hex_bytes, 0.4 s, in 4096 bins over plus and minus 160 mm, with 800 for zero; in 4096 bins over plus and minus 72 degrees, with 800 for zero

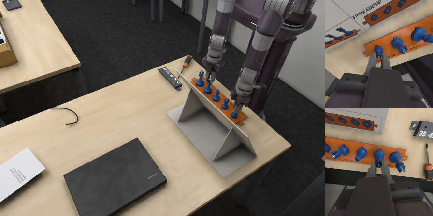R 247 843 954, 0 100 1, -79 0 62, 18. L 354 875 781, 1 100 5, 3 -5 100, 18. Base. Camera 942, 0 75 67, 100 0 0

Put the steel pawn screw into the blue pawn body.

8238A86F7800800800CF97FF8126B882E80C801CF8800800800
